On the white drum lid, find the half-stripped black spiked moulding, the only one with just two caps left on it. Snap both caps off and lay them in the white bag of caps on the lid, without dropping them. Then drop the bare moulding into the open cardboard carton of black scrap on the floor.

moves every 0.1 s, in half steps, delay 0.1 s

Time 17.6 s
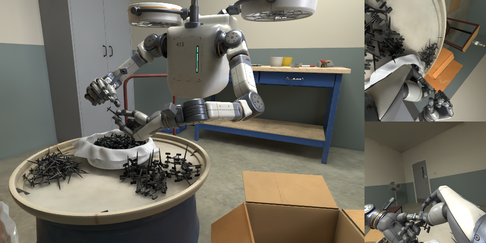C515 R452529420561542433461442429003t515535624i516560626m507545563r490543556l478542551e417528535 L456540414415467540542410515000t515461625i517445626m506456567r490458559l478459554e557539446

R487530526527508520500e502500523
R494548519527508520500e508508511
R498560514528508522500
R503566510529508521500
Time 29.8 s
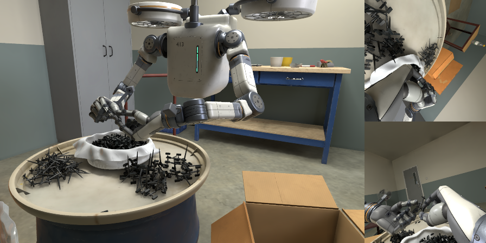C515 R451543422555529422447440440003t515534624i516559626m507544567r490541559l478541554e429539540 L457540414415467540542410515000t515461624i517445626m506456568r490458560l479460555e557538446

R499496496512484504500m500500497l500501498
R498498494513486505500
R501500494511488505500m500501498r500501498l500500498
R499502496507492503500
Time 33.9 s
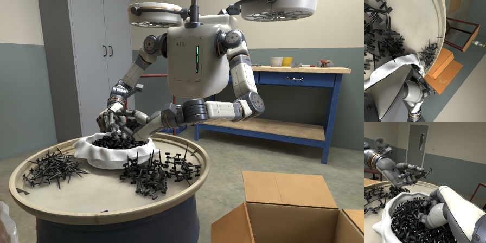C515 R451562434535580451466462414011t517529623i515567625m506543573r490540566l478539559e428537545 L457540414415467540542410515000t515461624i517445626m506456568r490458560l479460555e557539446

Rt495493501
Rt495493501
hold
Rt495493501
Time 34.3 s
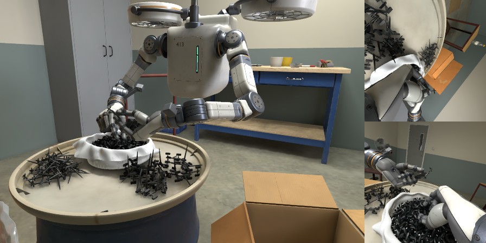C515 R451561434535580451466462414012t516528624i515567625m506543574r490540566l478539559e428537545 L457540414415467540542410515000t515461624i517445626m506456568r490458560l479460555e557539446

R500494503 L515494490497502495500
R500480503 L538488478490504490500
R500466503 L558482468482506486500
R498454501 L568480469477506482500
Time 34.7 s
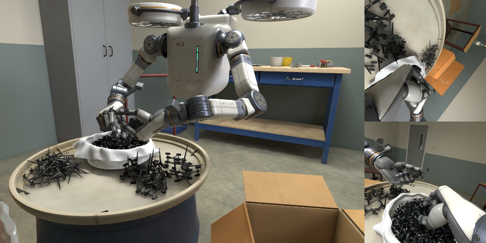C515 R451559434535580451466462414018t512522625i515567625m506543574r490540566l478539559e426536544 L462539411414474543537409519000t515461624i517445626m506456568r490458560l479460555e562535443

R494448509t503504500 L571486476476508480500
R492446520t504505499 L574494487475508479500
R489444530t504505499 L574498494474508477500
R487446534 L572500498474510477500
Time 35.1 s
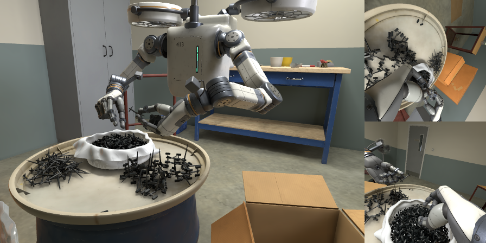C515 R450547437535580451466462414015t514525625i515567625m506543574r490540566l478539559e421531547 L478537407414496551524409534000t515461624i517445626m506456568r490458560l479460555e573528440

R485444535 L572502501473510475500
R485444538 L572502501473508475500
R485444538 L570502502474508477500
R485444535 L570502502474510477500
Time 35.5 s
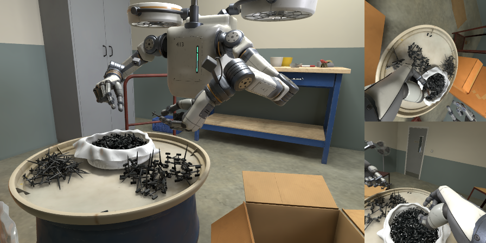C515 R447535445535580451466462414013t515527624i515567625m506543574r490540566l478539559e415519554 L494538407419522554511415551000t515461624i517445626m506456568r490458560l479460555e585521441

R486450532e482438533 L570502502474510477500
R489456530e488438531 L570500502474508477500
R494472519e492454520 L571500503473508475500
R497490507e497482507 L570502502475510476500t502496499
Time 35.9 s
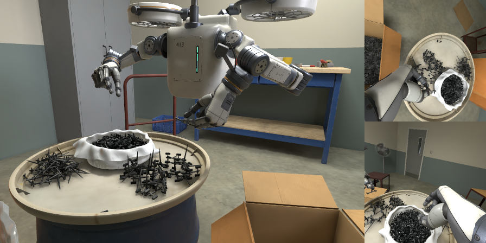C515 R444525452535580451466462414013t515527624i515567625m506543574r490540566l478539559e412506560 L509539407428547552500426567000t515461624i517445626m506456568r490458560l479460555e596512444

Re498494501 L570504502475510476500
L570502502474508477500
L570502502474508477500
L571504503474508477500
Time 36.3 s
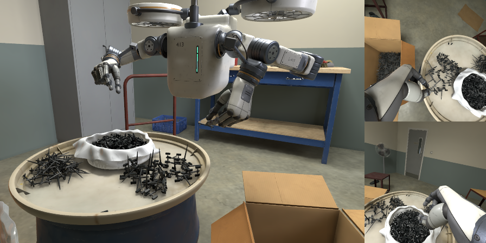C515 R444524452535580451466462414013t515527624i515567625m506543574r490540566l478539559e412506560 L525541407442568545493441580000t516461624i517445626m506456568r490458560l479460555e606498450

L568504506474510477500e524350530
L568506506473510475500
L572522501474508477500
L573542500475506479500
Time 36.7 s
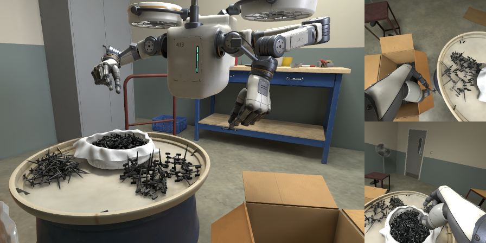C515 R444525452535580451466462414013t515527624i515567625m506543574r490540566l478539559e412506560 L539542408457583535490457590000t516461624i517445626m506456568r490458560l479460555e609474455

L572558498478506479500
L569566497478506479500
L572574498476508480500t500496499i500505499
L570574499476508480500
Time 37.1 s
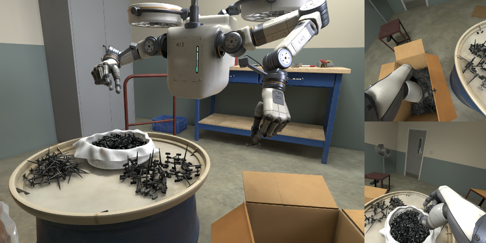C515 R444525452535580451466462414013t515527624i515567625m506543574r490540566l478539559e412506560 L557556407474595519490478597000t516461624i517445626m506456568r490458560l479460555e609466459

L571574496475508479500t500495498i501506498r500500499l500500499
L570572495475508479500t500494498i501506498m500500499
L571574496477506477500
L570574499477506477500
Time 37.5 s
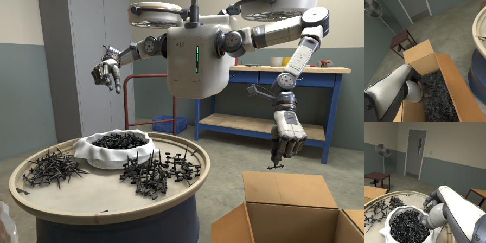C515 R444525452535580451466462414013t515527624i515567625m506543574r490540566l478539559e412506560 L573572406490599503493496600000t516461624i516446626m506456567r490458560l479460554e612475459

L572576498475508479500
L571574496475508479500t500495499i500504499
L562566498477508482500
L554558501481506484500m500500501r500500501
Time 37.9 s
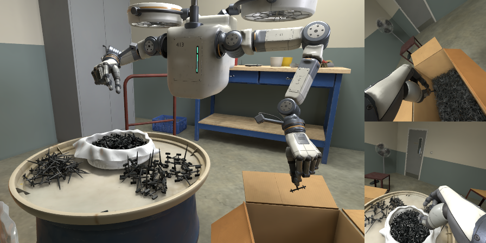C515 R444525452535580451466462414013t515527624i515567625m506543574r490540566l478539559e412506560 L589589405505599486499514599000t515461624i516445626m506456567r490458559l479460554e611487456

L537538501487504489500i501505498l500500501
L513514498
hold
L500500500
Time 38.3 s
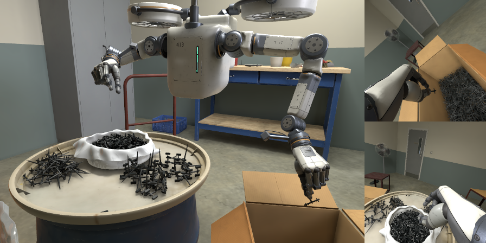C515 R444525452535580451466462414013t515527624i515567625m506543574r490540566l478539559e412506560 L596595405511597478503521598000t515461624i516445626m506456568r490458560l478460555e610492455

hold
Lt500498499i500502499
Lt500501500i500499500
Lt500503500i500497500
L500500500499500498500t500505500i499495500
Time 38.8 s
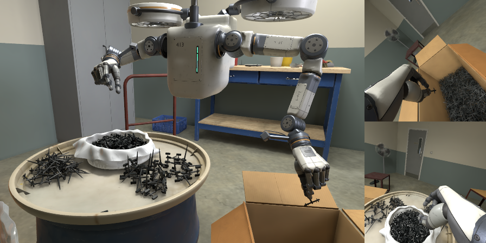C515 R444525452535580451466462414013t515527624i515567625m506543574r490540566l478539559e412506560 L596595405511597479503521598000t515462624i516444626m506456568r490458560l478460555e610492455

Lt500513500i499487500m500500502r500500502l500500501
Lt500518500i499483500l500501502
Lm500499503l500501504
Lt500508500m500500502r500500502l501501503
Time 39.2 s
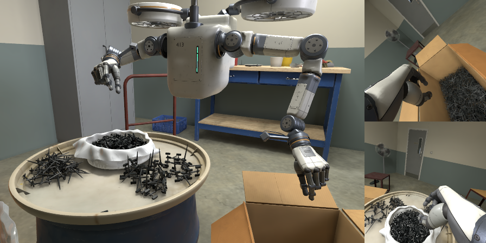C515 R444525452535580451466462414013t515527624i515567625m506543574r490540566l478539559e412506560 L596595405511597478503522598013t515473625i515433626m507456569r490459562l478460556e610492455

Lm500500504
Lr500500502l501500501
Ll500500501
Lr500501502
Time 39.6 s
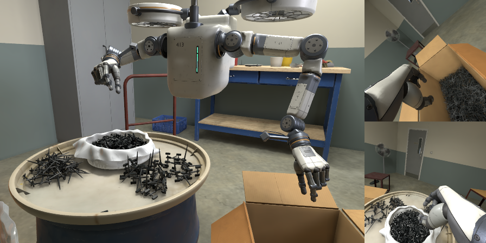C515 R444525452535580451466462414013t515527624i515567625m506543574r490540566l478539559e412506560 L596595405511597478503522598025t515481625i515426625m506456573r490459564l479461559e610492455

hold
hold
hold
hold
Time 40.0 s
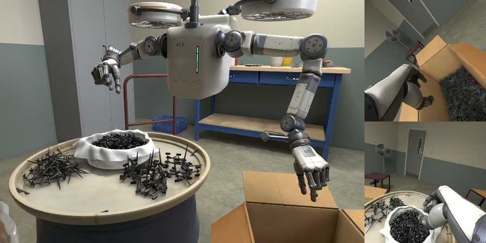C515 R444525452535580451466462414013t515527624i515567625m506543574r490540566l478539559e412506560 L596595405511597478503522598025t515481625i515426625m506456574r490460566l479461560e610492455

hold
hold
hold
hold
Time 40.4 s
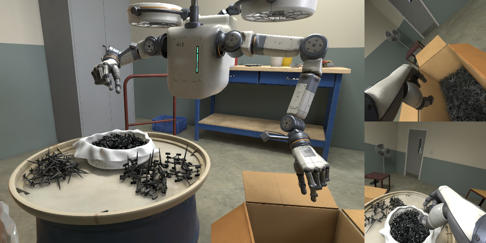C515 R444525452535580451466462414013t515527624i515567625m506543574r490540566l478539559e412506560 L596595405511597478503522598025t515481625i515426625m506456574r490460566l479461560e610492455

hold
hold
hold
hold
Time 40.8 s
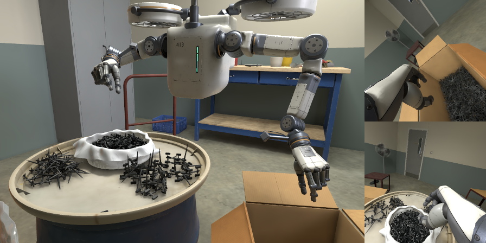C515 R444525452535580451466462414013t515527624i515567625m506543574r490540566l478539559e412506560 L596595405511597478503522598025t515481625i515426625m506456574r490460566l479461560e610492455

Re501500502 L503476505e510480515
Re500498500 L505454511e521464537
L507430517
L511416526
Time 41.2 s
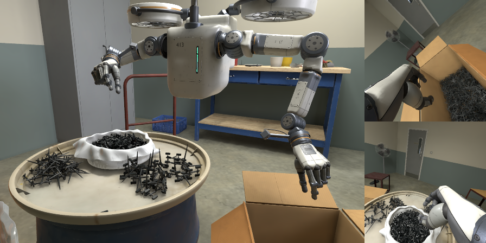C515 R444525452535580451466462414013t515527624i515567625m506543574r490540566l478539559e412505560 L596591405512597478504522597025t515481625i515426625m506456574r490460566l479461560e613486459

L508412529
L507424520
L506436513
L508446511
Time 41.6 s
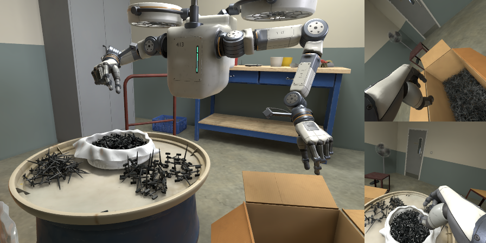C515 R444525452535580451466462414013t515527624i515567625m506543574r490540566l478539559e412506560 L598573410512597478503522598025t515481625i515426625m506456574r490460566l479461560e617475475

L505468507e502480530
hold
hold
hold
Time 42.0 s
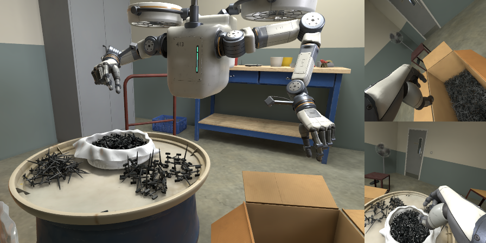C515 R444524452535580451466462414013t515527624i515567625m506543574r490540566l478539559e412505560 L599567411511597478503522598025t515481625i515426625m506456574r490460566l479461560e617472479

hold
hold
hold
hold
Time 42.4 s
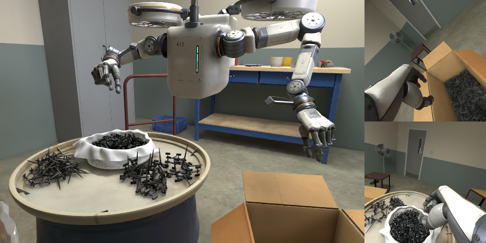C515 R444525452535580451466462414013t515527624i515567625m506543574r490540566l478539559e412505560 L599568411511597478503522598025t515481625i515426625m506456574r490460566l479461560e617472479

hold
hold
hold
hold
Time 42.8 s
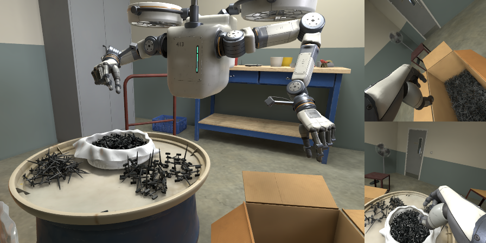C515 R444525452535580451466462414013t515527624i515567625m506543574r490540566l478539559e412505560 L599568411511597478503522598025t515481625i515426625m506456574r490460566l479461560e617472479

hold
hold
hold
hold
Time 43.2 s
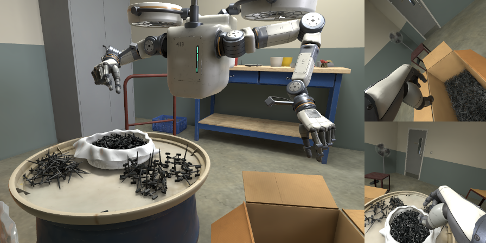C515 R444525452535580451466462414013t515527624i515567625m506543574r490540566l478539559e412505560 L599568411511597478503522598025t515481625i515426625m506456574r490460566l479461560e617472479

hold
hold
hold
hold
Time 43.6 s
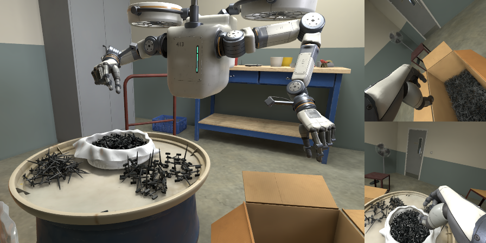C515 R444525452535580451466462414013t515527624i515567625m506543574r490540566l478539559e412505560 L599568411511597478503522598025t515481625i515426625m506456574r490460566l479461560e617472479

done
